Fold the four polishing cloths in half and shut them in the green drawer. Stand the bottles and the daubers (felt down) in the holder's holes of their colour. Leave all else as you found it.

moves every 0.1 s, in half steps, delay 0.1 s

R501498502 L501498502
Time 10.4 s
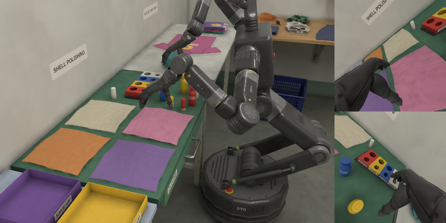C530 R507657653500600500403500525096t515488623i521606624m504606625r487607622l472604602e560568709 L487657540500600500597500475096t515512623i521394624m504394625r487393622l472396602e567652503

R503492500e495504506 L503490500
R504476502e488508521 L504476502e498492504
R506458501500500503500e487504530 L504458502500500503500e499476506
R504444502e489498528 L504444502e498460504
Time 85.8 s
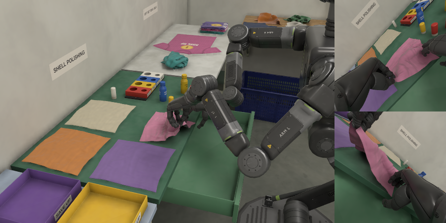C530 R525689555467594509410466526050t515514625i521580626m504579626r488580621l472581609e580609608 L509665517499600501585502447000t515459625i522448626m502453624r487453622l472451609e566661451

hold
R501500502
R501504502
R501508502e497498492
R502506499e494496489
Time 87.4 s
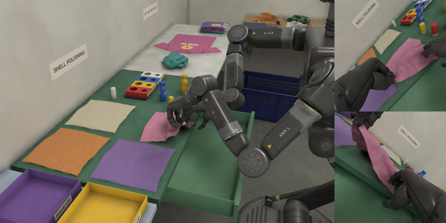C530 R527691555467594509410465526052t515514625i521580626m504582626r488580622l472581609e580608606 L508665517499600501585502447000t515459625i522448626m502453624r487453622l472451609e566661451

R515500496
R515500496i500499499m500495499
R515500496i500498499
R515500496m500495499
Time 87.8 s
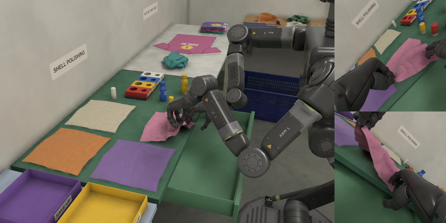C530 R529691554467594510410465526051t515514625i521580625m504581625r488580621l472581609e579608606 L508665517499600501585502447000t515459625i522448626m502453624r487453622l472451609e567661451

R515500496
R515500496i500500501e497498492
Rm500494500
hold
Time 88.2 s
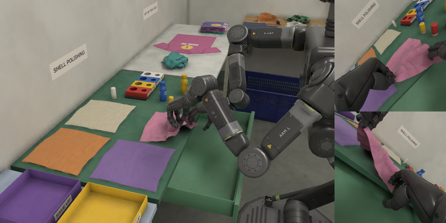C530 R532691553467594510410465526051t515514625i521580625m504581625r488580622l472581609e579608605 L509665517499600501585502447000t515459625i522448626m502453624r487453622l472451609e567661451

hold
hold
R503496500t500505500i500494500m500499500r500495500l500495500
R500494500
R497492502t500505500i500494500m499500500r500495500l500495500
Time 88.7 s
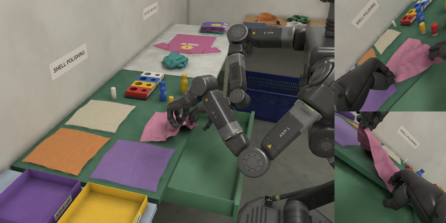C530 R532690553467594509410466526045t515517625i521576626m504579625r488576622l472578609e579607605 L508665517499600501585502447000t515459625i522448626m502453624r487453622l472451609e567661451

R495494504t500505500i500493500m500501500r500495500l500495500
R495494504t500505500i500493500r500495500l500495500
R497494502t500505500i500493500r500495500l500495500
R497494502t500505500i500492499r500495500l500495500
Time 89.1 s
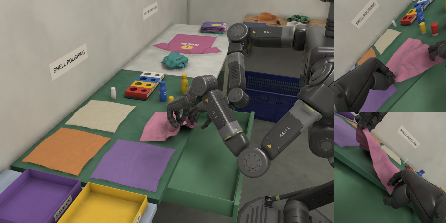C530 R531690553467594509410466526036t515523625i521569626m504580625r488570622l472572609e579607605 L509665517499600501585502447000t515459625i522448626m502453624r487453622l472451609e567661451

R497496502t500505500i500492499r500495500l500495500
R496496501t500505500i500493500r500495500l500495500
R496496501t500505500i500494500r500495500l500495500
R497494502t500505500i500493500r500495500l500495500
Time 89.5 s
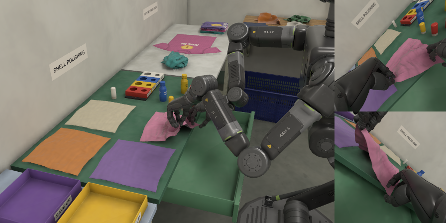C530 R530689554467594509410466526027t515529625i521561626m504580625r488564622l472566609e579606605 L509665517499600501585502447000t515459625i522448626m502453624r487453622l472451609e567661451

R497496502t500505500i500492500r500495500l501495500
R497496502t500505500i500492499r500495500l501495500
R497496502t500506500i500491499r500495500l500495500
R497496502t500507499i500491498r500495500l500495500
